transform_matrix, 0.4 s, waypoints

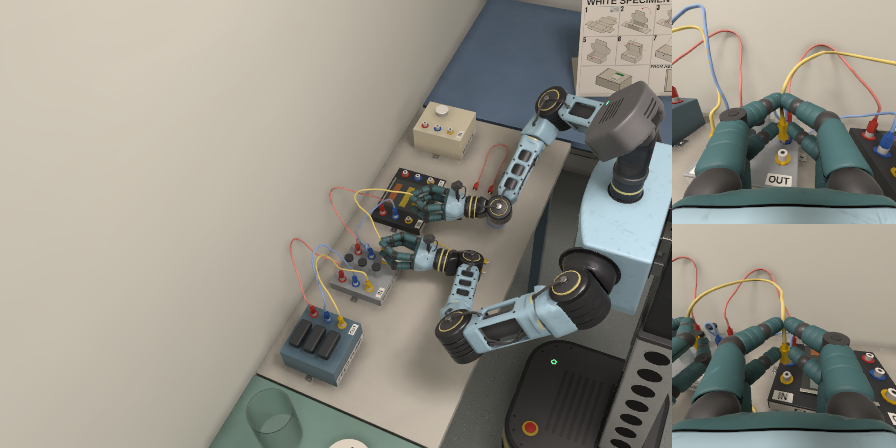R 561 -77 121, 98 19 -2, 19 -98 0, 0, tips 19 -8 131, 19 7 131, -19 11 130, -19 -10 129. L 582 76 100, 99 12 9, 12 -99 0, 0, tips 19 2 131, 19 -7 132, -19 -12 130, -19 9 130. Base. Camera -4 1067 1615, 38 -51 -77, -88 -45 -13
right matrix: 0.016 0.194 0.981 0.561 0.006 -0.981 0.194 -0.077 1.000 0.003 -0.017 0.121; gripper: 0.000; thumb: 0.019 -0.008 0.131; index: 0.019 0.007 0.131; middle: -0.019 0.011 0.130; ring: -0.019 -0.010 0.129
left matrix: -0.087 0.122 0.989 0.582 -0.008 -0.993 0.122 0.076 0.996 0.002 0.088 0.100; gripper: 0.000; thumb: 0.019 0.002 0.131; index: 0.019 -0.007 0.132; middle: -0.019 -0.012 0.130; ring: -0.019 0.009 0.130
base: 0.000 0.000 0.000

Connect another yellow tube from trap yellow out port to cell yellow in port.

right matrix: 0.016 0.195 0.981 0.562 0.006 -0.981 0.195 -0.076 1.000 0.002 -0.017 0.121; thumb: 0.019 0.023 0.108; index: 0.019 -0.037 0.091; middle: -0.019 -0.028 0.097; ring: -0.019 0.029 0.097
left matrix: -0.085 0.252 0.964 0.586 -0.020 -0.968 0.251 0.078 0.996 0.002 0.087 0.107; thumb: 0.018 -0.031 0.105; index: 0.019 0.038 0.090; middle: -0.019 0.030 0.096; ring: -0.019 -0.032 0.095
